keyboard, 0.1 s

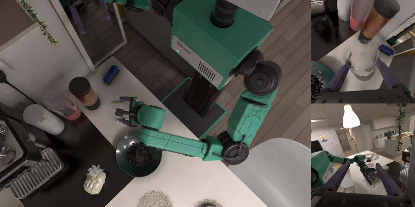R -188 586 462, 38 10 -92, -89 29 -34, 80. L -133 869 274, -54 76 35, 4 -39 92, 75. Camera 970, 0 95 33, 100 0 0

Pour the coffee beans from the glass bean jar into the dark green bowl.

L> a4 f4 w3 k3 e1 j3 x10
